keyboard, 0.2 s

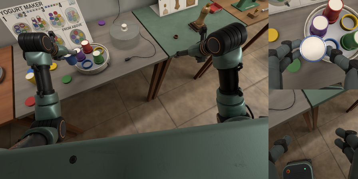R 255 431 407, -1 84 54, 100 0 1, 86, tips 0 -52 146, 12 51 147, -12 51 147. L -356 485 462, -8 83 56, 99 0 15, 44, tips 0 31 145, 12 -29 146, -12 -30 146. Base. Camera 638, 0 89 47, 100 0 0

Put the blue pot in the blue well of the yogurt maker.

L> d34 f12 w14 e3 x15
